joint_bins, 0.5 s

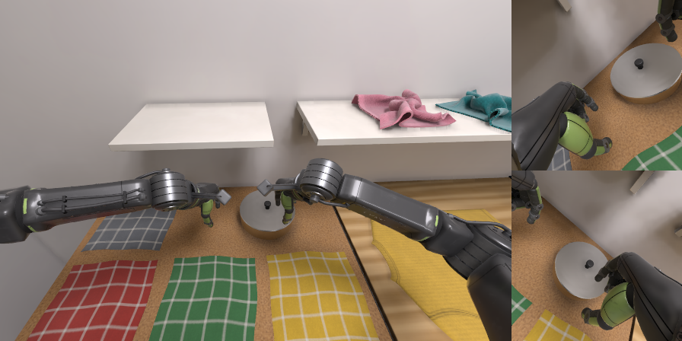R joints 64 38 -64 113 -135 83 -121, 501 -97 970, -2 7 -100, 99 15 -1, 32, tips 15 14 124, 15 79 126, 6 44 75, -10 40 66, -22 40 59. L joints 88 41 -99 110 50 -59 71, 519 94 949, 2 -8 -100, -97 23 -4, 32, tips 15 -14 124, 15 -79 125, 7 -44 75, -10 -40 66, -22 -39 59. Torso joints 440. Base. Head -3 38. Camera 110 -4 1422, 79 -4 -62, -5 -100 0

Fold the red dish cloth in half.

128 117 124 116 124 123 127 86 128 128 128 128 128 128 128 128 128 128 128 128 128 128 128 133 144 132 135 142 124 121 87 128 128 128 128 128 128 128 128 128 128 128 128 128 128 128 128 128 128 128 128 128
